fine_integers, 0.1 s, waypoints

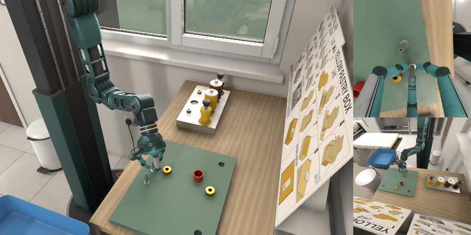R 408 -138 48, 0 0 -100, -75 66 0, 22, tips 0 -20 152, 17 10 152, -17 10 152. Base. Camera 793 -720 810, -35 71 -61, 90 44 -1
40769,-13830,4806,-12899,28627,-43,2245,0,-1976,15193,1681,971,15224,-1681,970,15212,0,0,0

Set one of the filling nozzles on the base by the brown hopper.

40769,-13830,4806,-12896,28623,-47,1792,0,-1576,15193,1281,771,15224,-1281,770,15212,9,-1,-2
